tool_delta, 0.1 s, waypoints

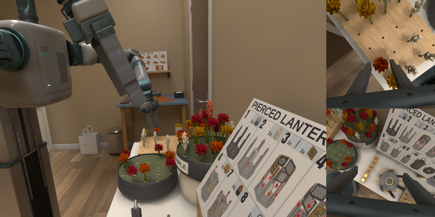R -72 58 396, 35 93 14, 37 0 -93, 128. L -64 374 1087, 18 98 -10, -49 0 -87, 53. Base. Camera 475, -1 23 97, 100 5 0

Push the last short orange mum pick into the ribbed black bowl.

R500501500500500500500 L500500500500500500480 B500500500
